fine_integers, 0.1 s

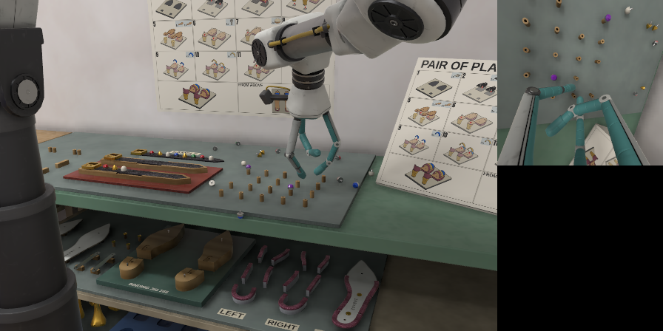R 464 -327 52, 32 8 -94, 89 -38 27, 40, tips 0 -18 200, -38 -22 123, -15 9 199. Base. Camera -457 -575 361, 88 37 -30, 38 -93 -3
46367,-32725,5151,24686,16814,4798,4005,0,-1786,19950,-3786,-2166,12261,-1536,897,19942,0,0,0

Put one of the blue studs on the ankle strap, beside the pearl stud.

47157,-38013,4950,27878,9530,5154,4014,0,-1791,19947,-3788,-2160,12307,-1470,829,19925,2,-18,1
